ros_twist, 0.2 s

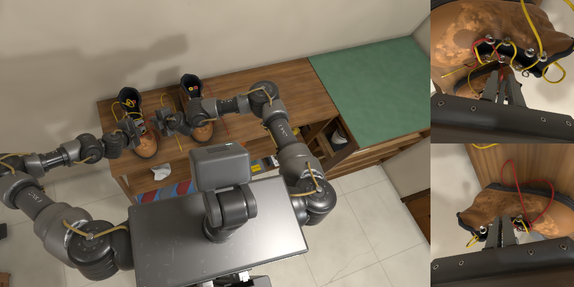R 586 94 142, 56 48 -67, -72 -12 -69, 4. L 566 149 152, 64 -47 -61, 72 10 69, 18. Base. Camera -26 91 1196, 39 -19 -90, -24 -97 10

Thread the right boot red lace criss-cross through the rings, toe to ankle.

right_twist: {linear: {x: -0.007, y: 0.009, z: 0.008}, angular: {x: 0.04, y: 0.08, z: -0.04}}
right_gripper: {position: 0.000}
left_twist: {linear: {x: 0.002, y: -0.011, z: 0.012}, angular: {x: 0.05, y: 0.08, z: 0.06}}
left_gripper: {position: 0.018}
cmd_vel: {linear: {x: 0.000, y: 0.000}, angular: {z: 0.00}}
